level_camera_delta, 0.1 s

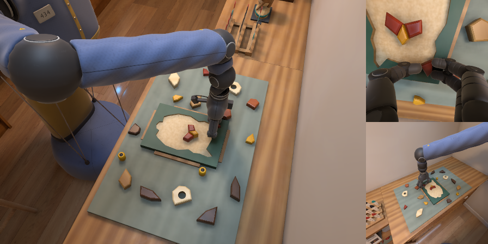R 114 857 560, 0 100 0, 19 0 98, 19, tips 0 -23 159, 15 19 160, -15 19 160. Base. Camera 893, 0 83 56, 100 0 0

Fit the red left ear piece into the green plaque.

R499500500500500500485t500504498i500497499m500498499 B500500500
